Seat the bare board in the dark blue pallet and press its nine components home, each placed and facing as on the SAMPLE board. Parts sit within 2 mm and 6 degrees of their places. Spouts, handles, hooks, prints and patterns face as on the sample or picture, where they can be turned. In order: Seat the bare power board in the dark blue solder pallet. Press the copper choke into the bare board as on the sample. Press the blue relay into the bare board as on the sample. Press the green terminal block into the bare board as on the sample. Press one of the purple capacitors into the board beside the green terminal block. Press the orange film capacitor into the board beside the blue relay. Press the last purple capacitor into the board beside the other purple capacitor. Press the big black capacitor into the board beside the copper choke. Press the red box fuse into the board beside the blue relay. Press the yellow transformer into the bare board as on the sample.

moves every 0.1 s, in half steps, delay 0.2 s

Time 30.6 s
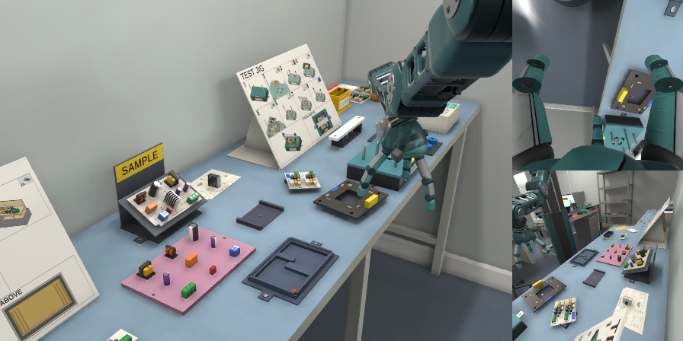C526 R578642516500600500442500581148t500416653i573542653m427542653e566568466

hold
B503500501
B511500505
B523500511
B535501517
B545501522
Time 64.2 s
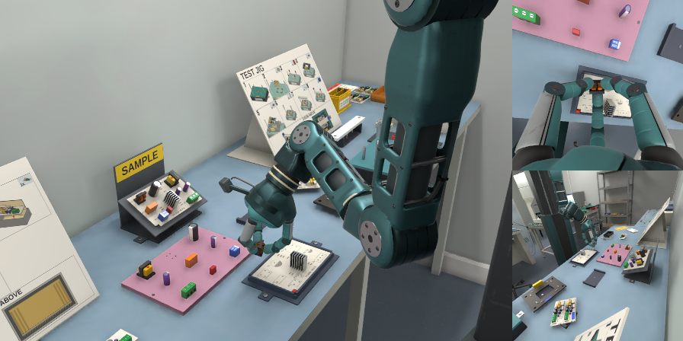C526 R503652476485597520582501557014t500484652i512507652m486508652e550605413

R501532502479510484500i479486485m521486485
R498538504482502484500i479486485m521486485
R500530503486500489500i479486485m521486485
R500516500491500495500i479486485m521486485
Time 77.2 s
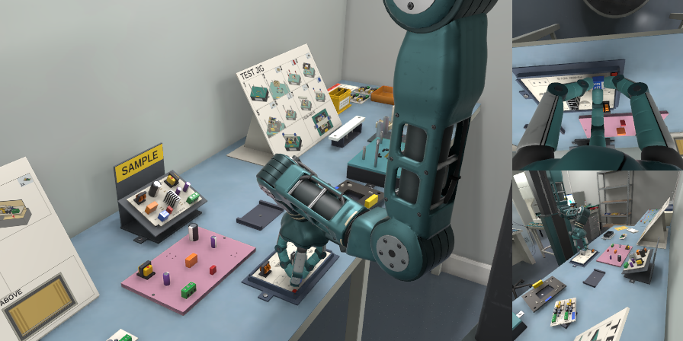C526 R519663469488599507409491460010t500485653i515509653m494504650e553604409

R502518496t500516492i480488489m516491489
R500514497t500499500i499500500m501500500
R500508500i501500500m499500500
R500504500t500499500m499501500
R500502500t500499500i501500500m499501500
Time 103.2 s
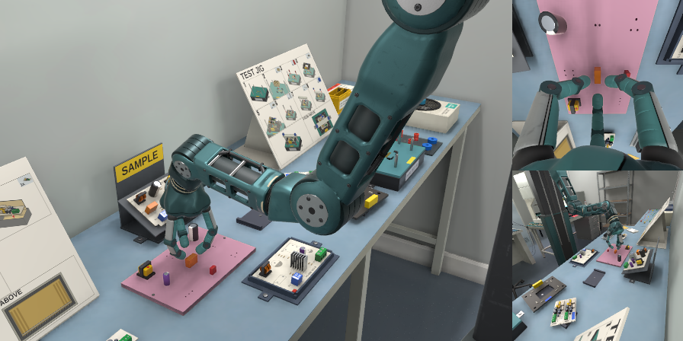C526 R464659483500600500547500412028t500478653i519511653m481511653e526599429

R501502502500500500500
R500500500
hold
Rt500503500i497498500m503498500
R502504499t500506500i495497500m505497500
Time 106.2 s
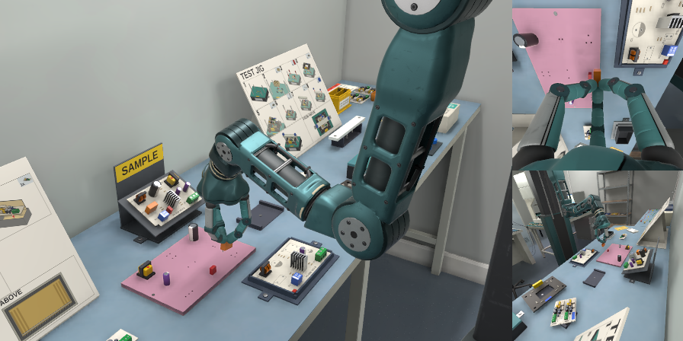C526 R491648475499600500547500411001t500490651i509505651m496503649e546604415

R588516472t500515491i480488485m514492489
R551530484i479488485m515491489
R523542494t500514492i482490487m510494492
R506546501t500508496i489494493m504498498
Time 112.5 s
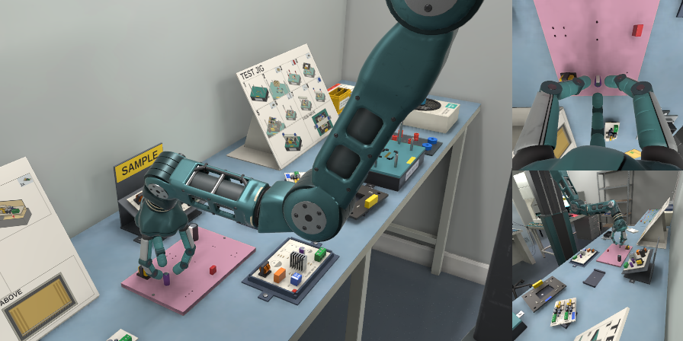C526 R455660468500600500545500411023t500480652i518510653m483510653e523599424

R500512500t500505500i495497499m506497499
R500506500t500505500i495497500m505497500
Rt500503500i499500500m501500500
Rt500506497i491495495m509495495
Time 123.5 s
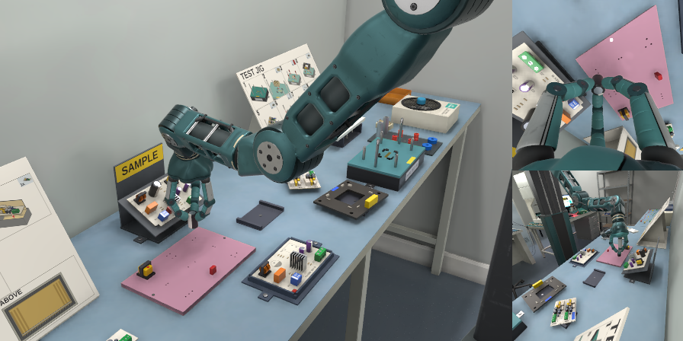C526 R465650508499600500489500401016t500485652i514508652m484509652e512587446

R533498481515594524500t500515492i479488487m520489488
R538500480515600531500t500517491i477487485m522487486
R538500480513600538500t500518490i476487484m523487485
R536502481508598542500
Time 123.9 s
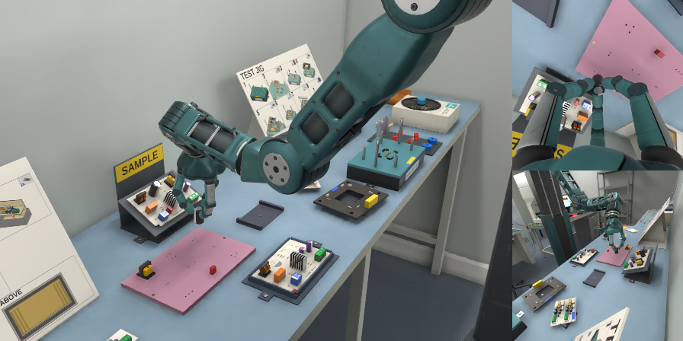C526 R471648505489599513435502424016t500485652i514508652m484509652e517592440

R536502481503596544500
R535502482497594547500
R535502482492594548500
R536500481486592550500
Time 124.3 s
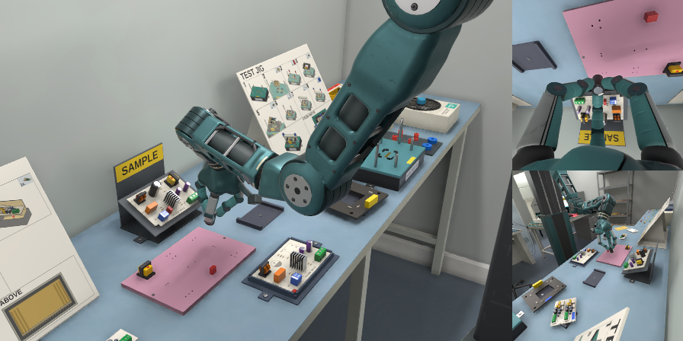C526 R478648501474591531404478484015t500486652i514508652m485509652e526597435

R536500481482590548500
R535500482477588547500
R535500482475586549500
R535500482473586546500
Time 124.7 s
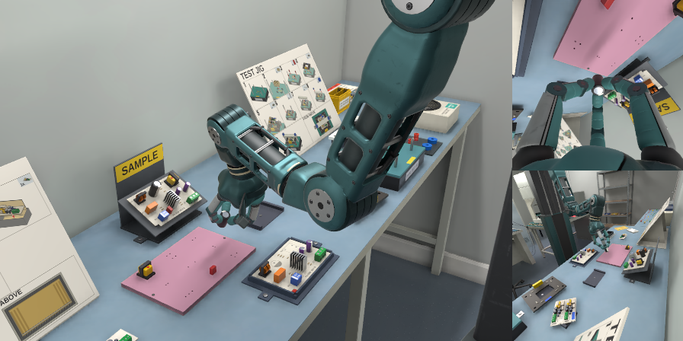C526 R485648497468585543428449547015t500486652i514508652m485509652e535601431

R535500482469586544500
R533500483463586540500
R533500483459586536500
R533500483457588530500
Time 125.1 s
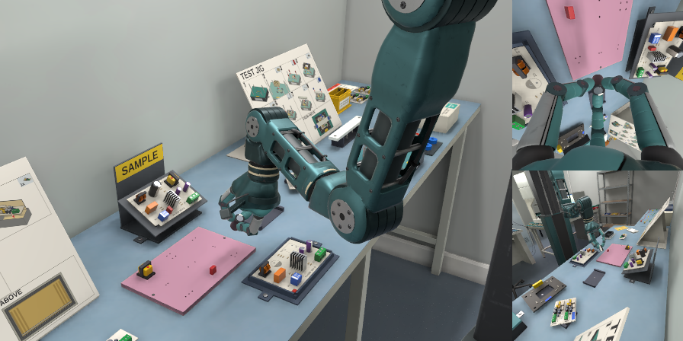C526 R492648493468583546490449585015t500486652i514508652m485509652e543603425

R533500483455592527500
R533500483452594521500
R533498483453594515500
R533498483455596508500
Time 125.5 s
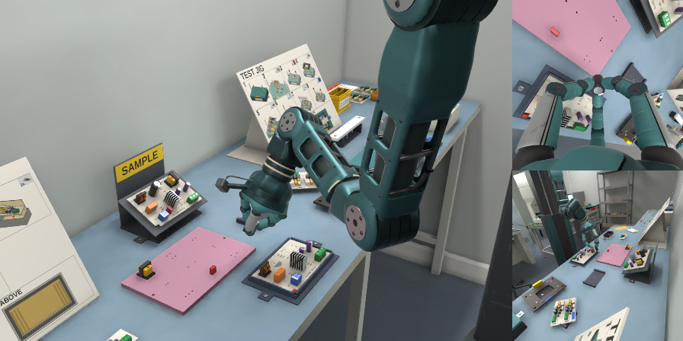C526 R500648489477590536555482581015t500486652i514508652m485509652e547604422

R533500483457598504500
R530500486464590501500
R524504488472576497500
R515512493479550494500t500515492i479489487m520489488
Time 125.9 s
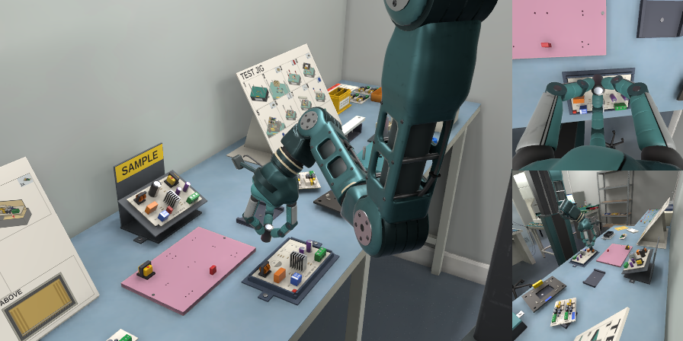C526 R507648485490598517596505527015t500486652i514508652m485509652e549604418

R507524497482526491500t500513493i481490488m518490490
R502534499487508493500t500512494i483491490m516491491
R500538500492502496500i483491490
R500528500i483491490
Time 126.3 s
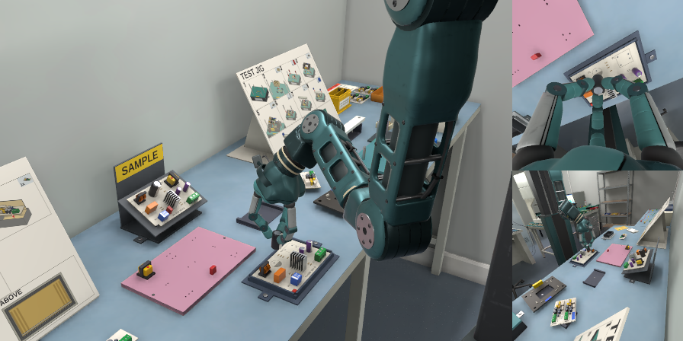C526 R510651484499600503600502495016t500485652i514508652m485509652e548604419

R500516500
R500506500
hold
hold
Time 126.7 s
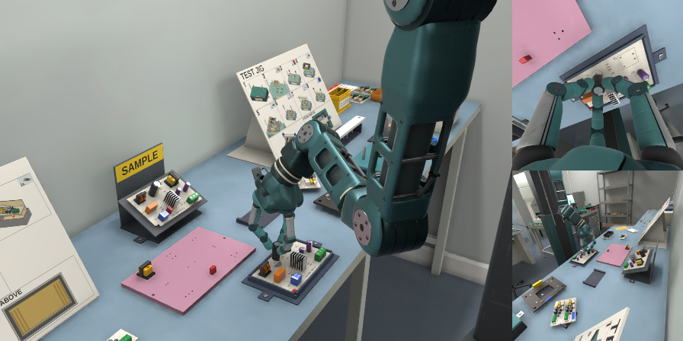C526 R510657484500600501600501495016t500485652i514508652m484509652e548604420

R498502501499498498500
R497504500499496496500
R496504501499496496500
R498502501499496498500
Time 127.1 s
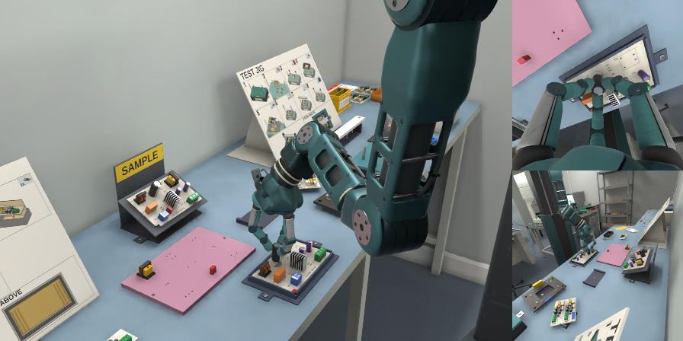C526 R510657484501600500600499497016t500485652i514508652m484509652e548604420

R498502501499498498500
R500504500
R500508500
R502512499
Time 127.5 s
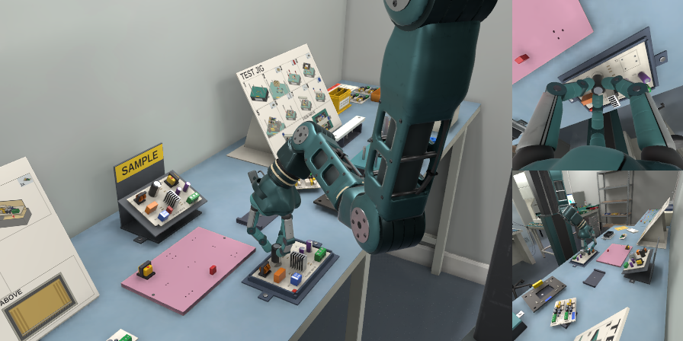C526 R509658484502600500600498498016t500485652i514508652m484509652e547604422

R500514497
R502516496t500513493i481490488m517490490
Rt500515493i479489487m520489489
Rt500517491i477488485m522488487
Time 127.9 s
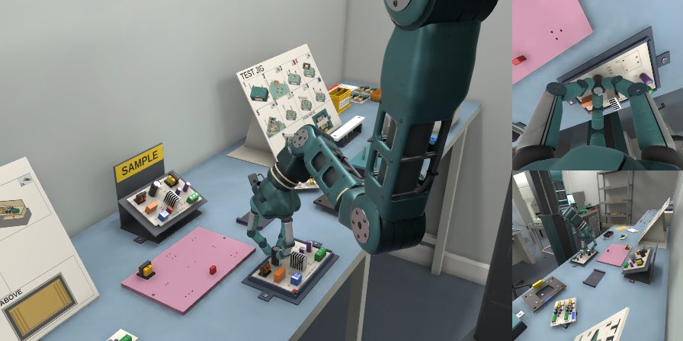C526 R509660484502600500600498498016t500485652i514508652m485509651e547604421

R502510499t500518490i476487484m522487486
Ri476487484
Ri476487484
Rt500513493i482490489m517490490
R502506499t500505498i493496497m506497497
R500504500t500499500i501500500m499500500
R500504500t500499500
R500502500t500498500i501501500m499501500
Rt500498500i502501500m499501500
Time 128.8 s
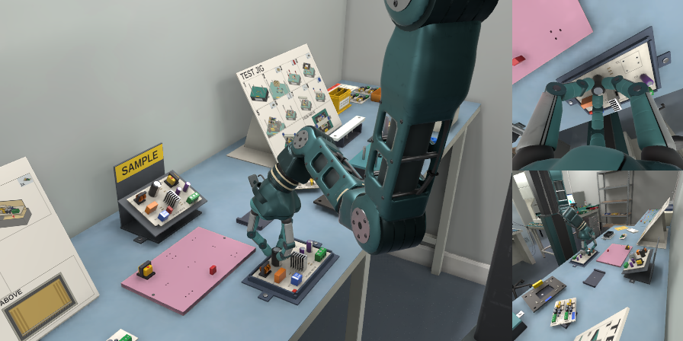C526 R509660484502600500600498498018t500484652i515509652m483510652e547604421

R500498500t500493500i505503500m495503500
R500496500t500487500i511507500m489506500
R500490500t500485500i513507500m487507500
R500478500m491505500
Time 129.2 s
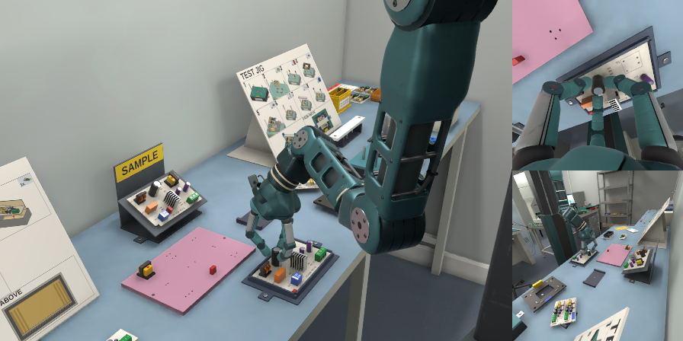C526 R510660484502600500600498498030t500477652i520511652m479512652e547604421

R499464498m496502500
R492458499500504500500m499500500
R482462497500508500500m500500501
R452474492500522500500
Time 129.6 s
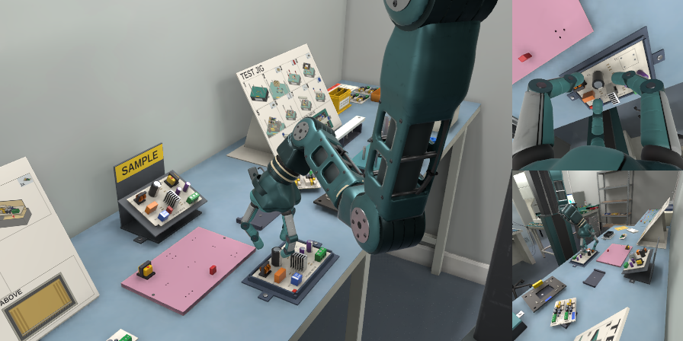C526 R509653484502600500600498497051t500466652i529517652m470517652e547604422

R422488486501536502500
R394500481501548502500
R383512477501554502500
R394526478501550504500
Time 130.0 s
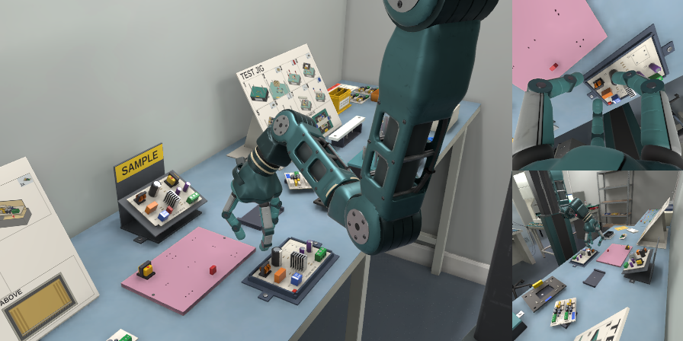C526 R494650481502600500596498474052t500466652i530517652m470517653e544604422

R416538483501540504500
R451542491500524503500
R479540496501510502500
R497530500
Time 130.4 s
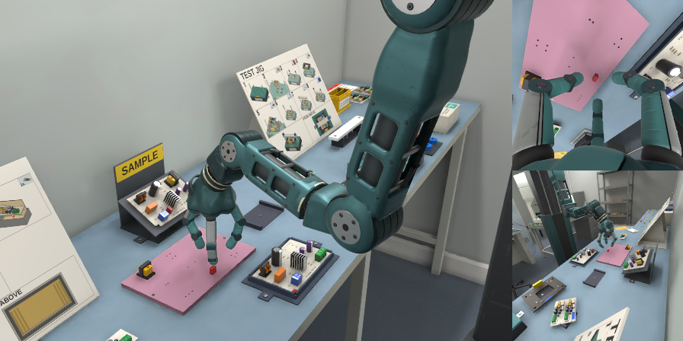C526 R476657478501600500585499448052t500466652i530517652m470517653e538603423

R502516499
R502506499
R500502500
hold
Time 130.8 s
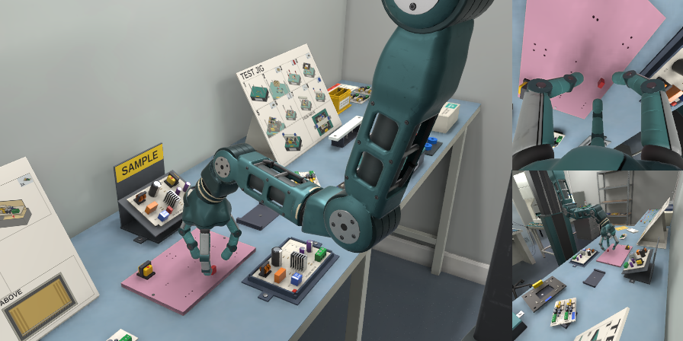C526 R476661478500600500585500447052t500466652i530517652m470517653e538603423

hold
R501506502
R501510502498500501500
R501510502
R498506501
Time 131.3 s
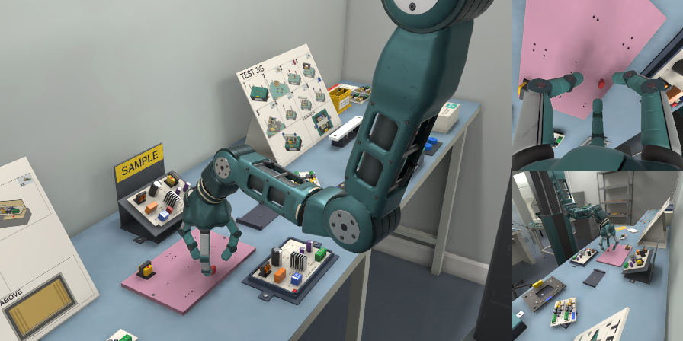C526 R476662478500600500585500447052t500466652i530517652m470517653e538603423

R498504501
hold
hold
hold
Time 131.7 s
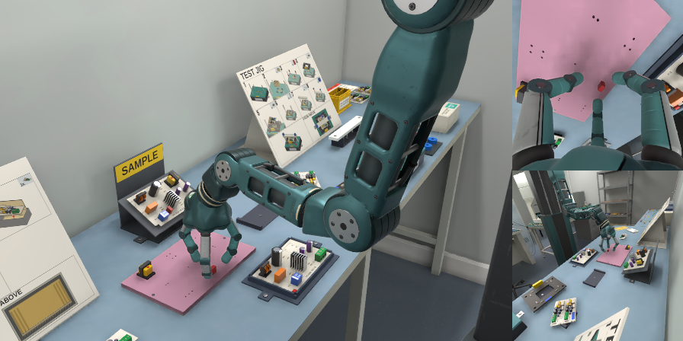C526 R476663478500600500585500447052t500466652i530517652m470517653e538603423

Ri493496502m507496502
Ri487493497m513492497
Ri487492496m514492496
Ri486492495m515491494
Ri488493496m513493495
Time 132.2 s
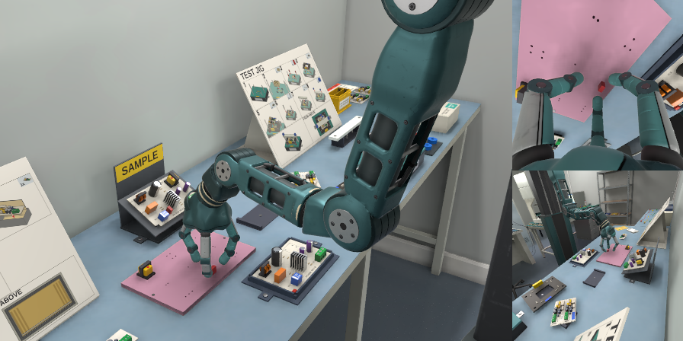C526 R476663478500600500585500447036t500466652i520511651m481511651e538603423

Ri489494497m511493496
Ri489494496m511494496
Ri488493495m512493495
Ri488493494
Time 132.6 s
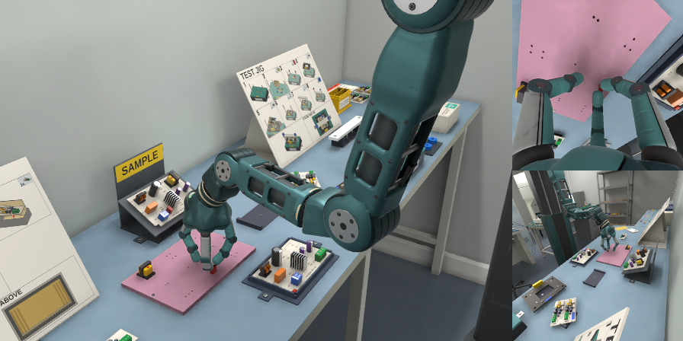C526 R476663478500600500585500447024t500466652i512507649m489506649e538603423

Rm512493493
hold
hold
R500500500
R500492500
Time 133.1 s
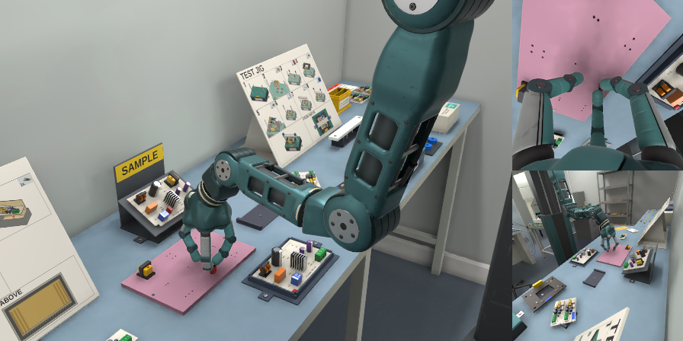C526 R476663478500600500585500447023t500466652i512507650m489506650e538603423

R500476500
R502462499
R502454499500498500500
R504454499501490502500
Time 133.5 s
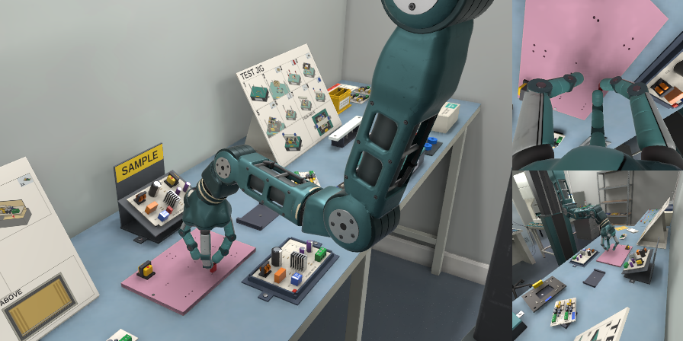C526 R476660478500600500585500447023t500466652i512507650m489506650e538603423

R513464500503466503500
R523480499508440504500
R532492498516414507500
R539500497523398509500
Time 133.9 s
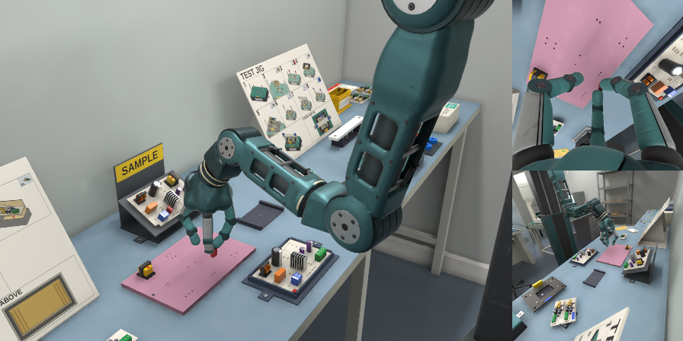C526 R477651478498600501592502462023t500466652i512507650m489506650e540603422

R540500498532392510500
R539500497539390507500
R539500497544390500500
R537502498546392493500
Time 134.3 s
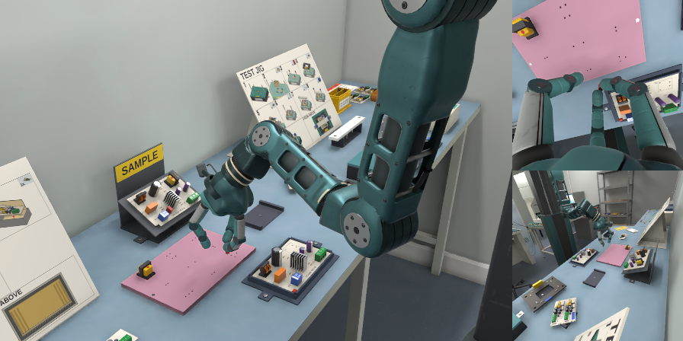C526 R485651477486598515594508534023t500466652i512507650m489506650e546604419

R537502498550396488500
R539502497556400483500
R537500495554402474500
R537500495552402466500
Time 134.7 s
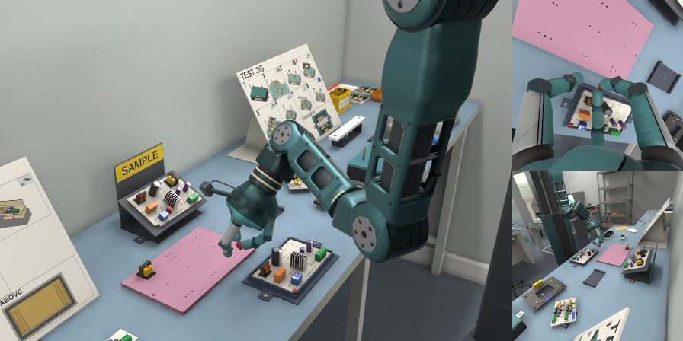C526 R493651477472590533543481588023t500466652i512507650m489506650e549604415

R537500498548406458500
R537502498547408454500
R536500499545408451500
R536500497541408446500
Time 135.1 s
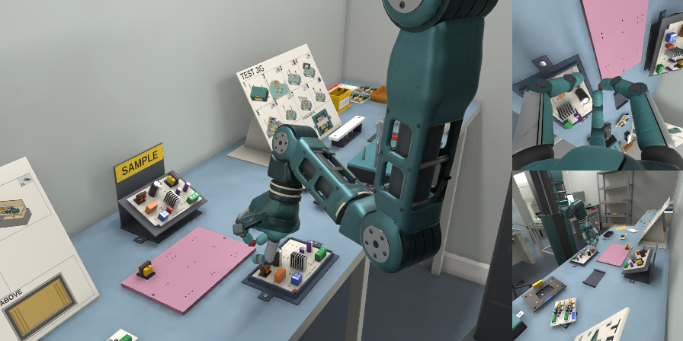C526 R501651477467584543471447580023t500466652i512507650m489506650e551605411

R536498497534408441500
R536498499526408437500
R535500502515406436500
R535500502507402435500
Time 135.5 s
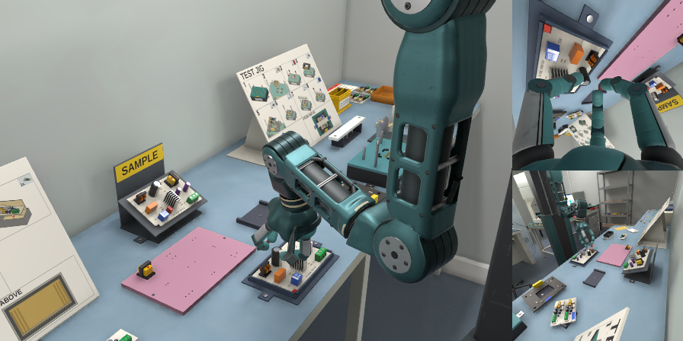C526 R509651476470585544413457524023t500466652i512507650m489506650e555604406

R536498499499400439500
R537498498494400445500
R536500499488406453500
R528502500481418461500
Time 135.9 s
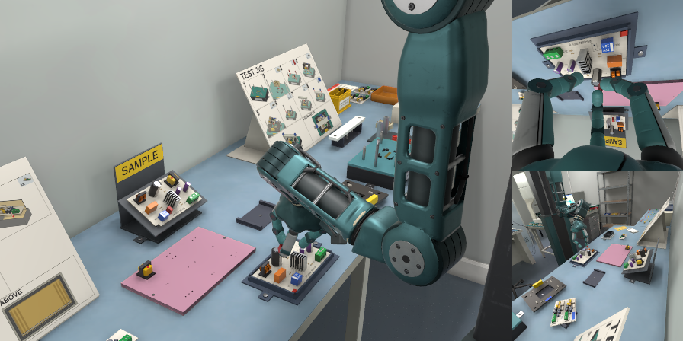C526 R517651476483594530410498456023t500466652i512507650m489506650e558604404

R517512502479444474500
R508524504480472485500
R504534502482490491500
R500538500487498493500
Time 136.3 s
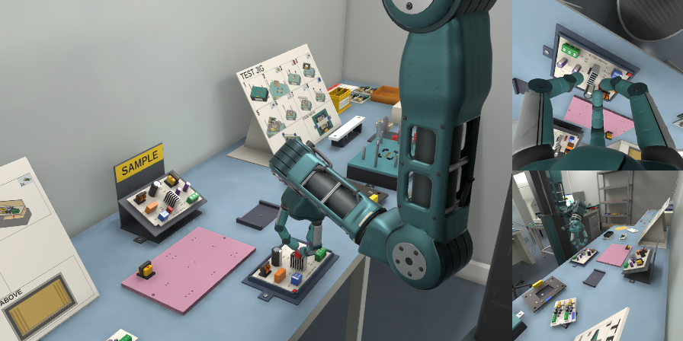C526 R522653475497600509445506416023t500466652i512507650m489506650e556604405

R500530500491500495500
R500516500493500498500
R500506500
hold
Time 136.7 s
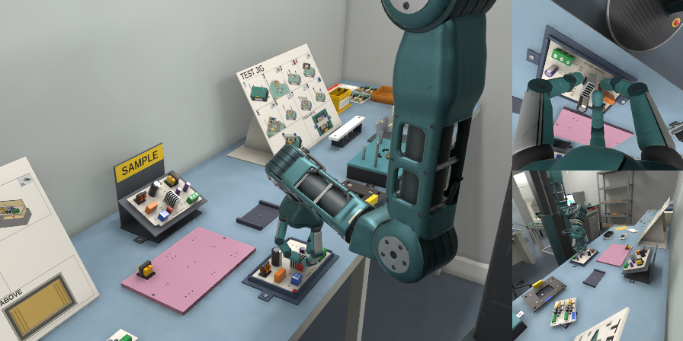C526 R523659475500600501447501415023t500466652i512507650m489506650e553604408

hold
hold
R500500500499498498500
R500500500496496495500
R497500500498496494500
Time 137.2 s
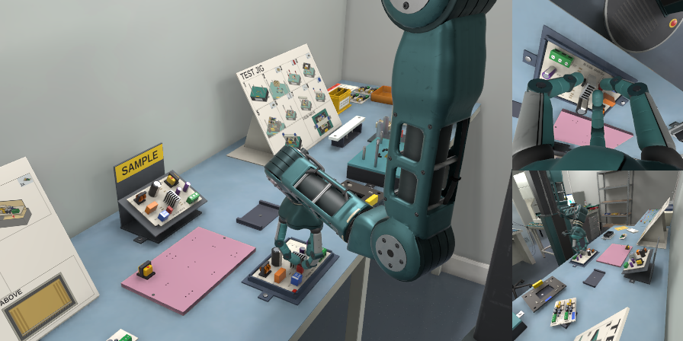C526 R523660475500600500447500415023t500466652i512507650m489506650e553604408

R497500500498498494500
R500502500
R501504502
R502506499
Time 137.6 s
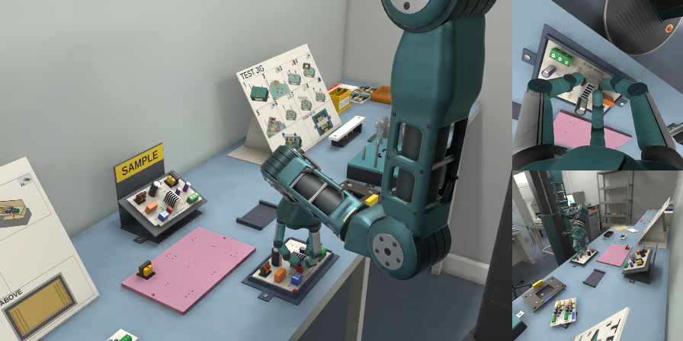C526 R522660475504600498448501414023t500466652i512507650m489506650e552605410

R502510499
R502512499
R502514499
R500518497
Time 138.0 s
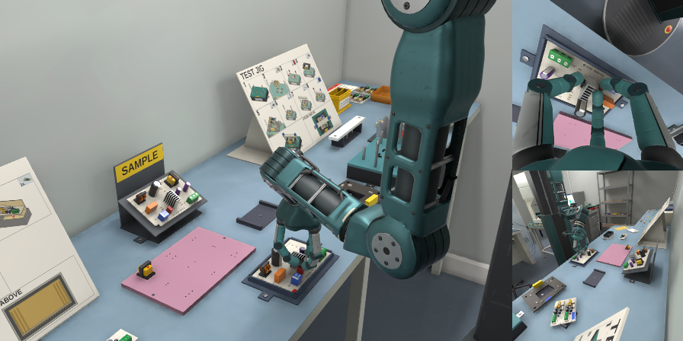C526 R523661475504600498448501414023t500466652i512507650m489506650e552605409

R500518497
R500514497
hold
hold
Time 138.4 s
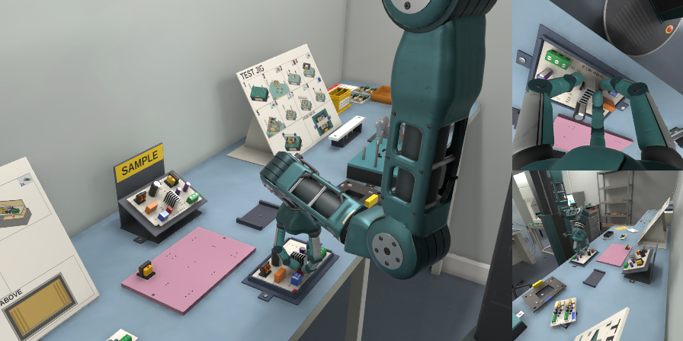C526 R522663475504600499448501414023t500466652i512507650m489506650e552604409

R502510499
R502506499
R500504500i489494494
R500502500
R500500500
hold
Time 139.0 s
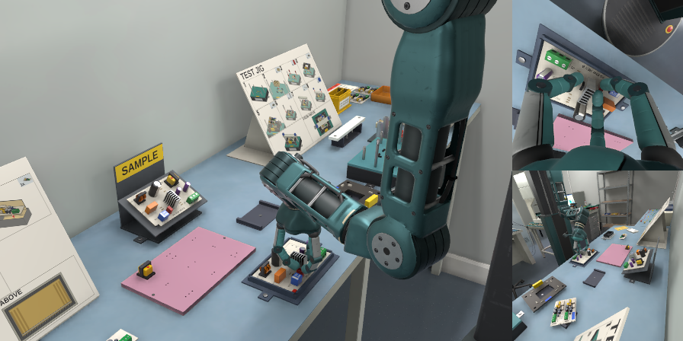C526 R522663475504600498448501414023t500466652i512507650m489506650e552605410

hold
hold
Ri507504499m493504499
hold
Ri507504499m493504499
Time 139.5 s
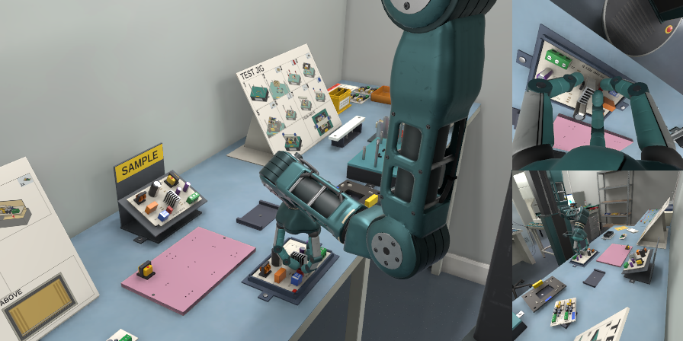C526 R522663475504600498448501414024t500466652i512507650m489506649e552605410

Ri509505501m490506501
Ri505503503m495503503
Ri502501503
Rm500500503
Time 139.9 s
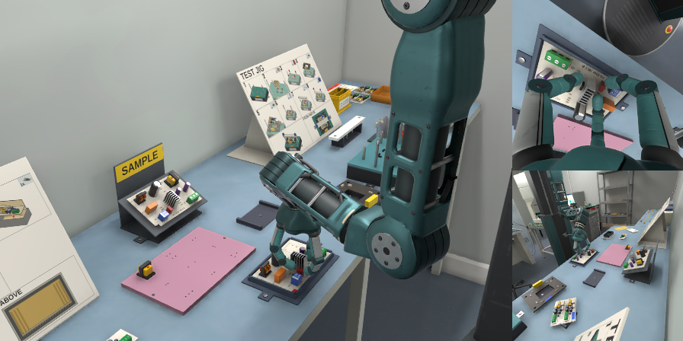C526 R522663475504600498448501414038t500466652i521512650m479512650e552605409

Ri498499501m501499501
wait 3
R500496500
R500490500
R500480500
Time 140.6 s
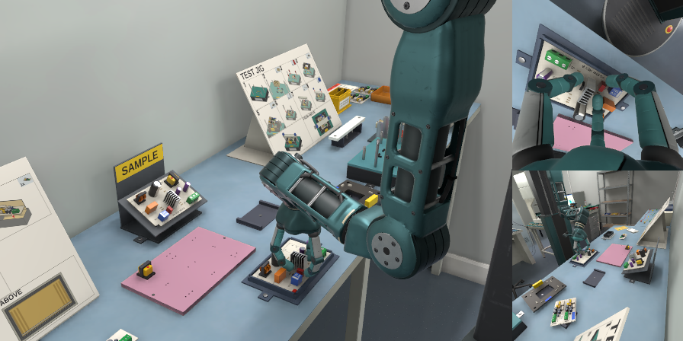C526 R522663475504600498448501414038t500466652i520512652m479512652e552605409

R500470500
R500468500
R500472500
R500482500
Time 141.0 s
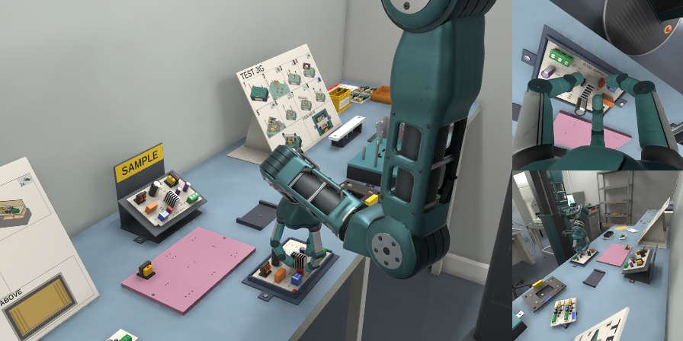C526 R522658475504600498448501414038t500466652i520512652m479512652e552605410

hold
hold
hold
R496496501500498500500t500504500i505503500m495503500
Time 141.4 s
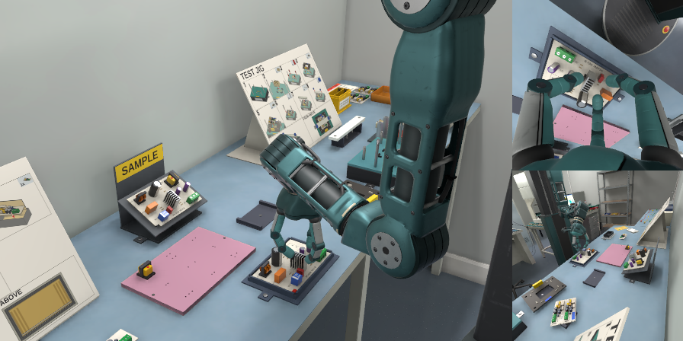C526 R522655475504600498448501414038t500466652i520512652m479512652e552605410

R487490500500494500500
R458480498498484501500
R425474499500472503500
R392480500500460503500
R371490500500452503500
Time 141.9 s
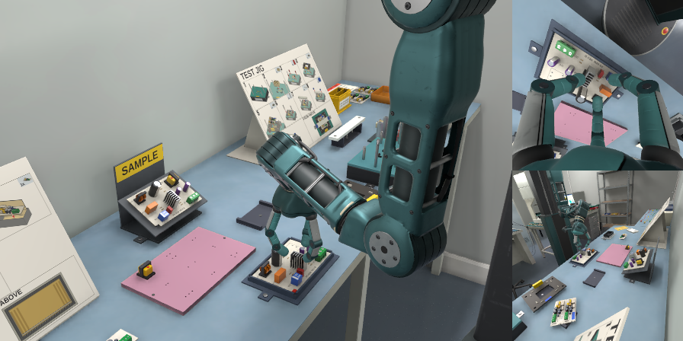C526 R516652475504600498455500410042t500470652i525514652m475515652e549605413

R359496498500450503500
R357498498498448504500
R359500498498446504500
R359500498500448503500
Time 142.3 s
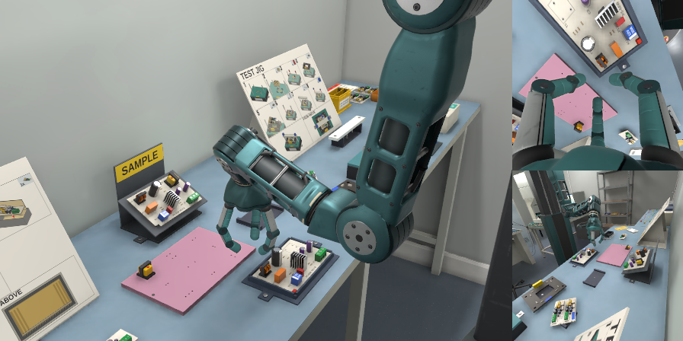C526 R489650475503600499488500401043t500470652i525515652m474515652e536603421

R359502498501448504500
R364504500501450504500
R385514501501456504500
R412524499501466504500
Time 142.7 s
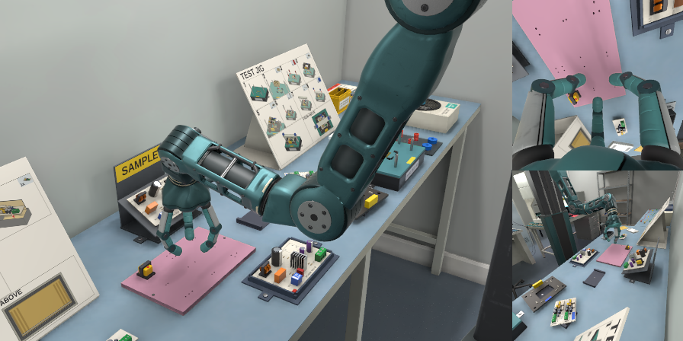C526 R460650475502600500527499404043t500470652i525515652m474515652e519596428

R449534500500480503500
R478536502500492503500
R497528503
R501516502
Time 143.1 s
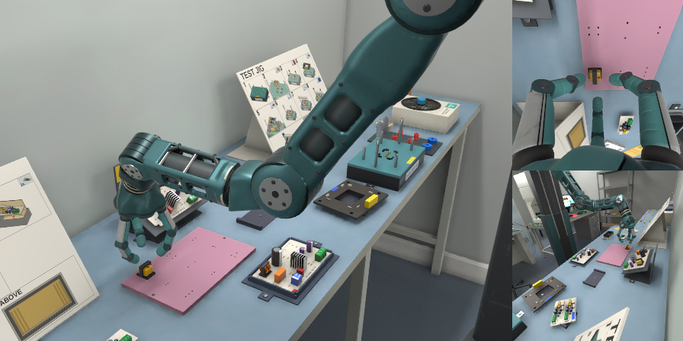C526 R443655475501600500546500411043t500470652i525515652m474515652e510591431

R501508502
hold
hold
hold
